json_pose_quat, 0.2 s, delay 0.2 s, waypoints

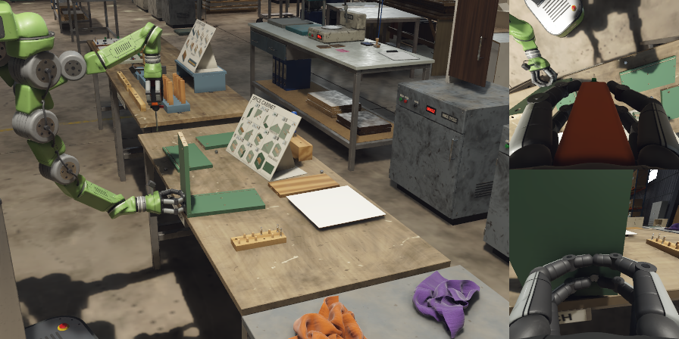R 550 -233 56, 92 -39 -2, -39 -92 0, 0, tips 18 -8 130, 18 5 130, -18 12 131, -18 -12 131. L 598 36 373, 0 0 -100, 60 80 1, 35, tips 19 25 145, 18 -26 146, -18 -25 146, -18 26 146. Base. Camera -452 -1907 988, 57 72 -39, 78 -62 0
{"right": {"position": [0.550, -0.233, 0.056], "rotation": [0.141, 0.700, -0.143, 0.685], "gripper": 0.000, "thumb": [0.018, -0.008, 0.130], "index": [0.018, 0.005, 0.130], "middle": [-0.018, 0.012, 0.131], "ring": [-0.018, -0.012, 0.131]}, "left": {"position": [0.598, 0.036, 0.373], "rotation": [0.002, 0.315, 0.949, 0.002], "gripper": 0.035, "thumb": [0.019, 0.025, 0.145], "index": [0.018, -0.026, 0.146], "middle": [-0.018, -0.025, 0.146], "ring": [-0.018, 0.026, 0.146]}, "base": [0.000, 0.000, 0.000]}

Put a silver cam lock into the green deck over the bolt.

{"right": {"position": [0.549, -0.233, 0.056], "rotation": [0.140, 0.698, -0.143, 0.687], "gripper": 0.025, "thumb": [0.018, -0.020, 0.131], "index": [0.018, 0.021, 0.131], "middle": [-0.018, 0.020, 0.131], "ring": [-0.018, -0.019, 0.131]}, "left": {"position": [0.597, 0.035, 0.374], "rotation": [0.000, 0.316, 0.949, 0.004], "gripper": 0.020, "thumb": [0.018, -0.007, 0.130], "index": [0.019, 0.017, 0.124], "middle": [-0.017, 0.018, 0.123], "ring": [-0.017, -0.016, 0.125]}}
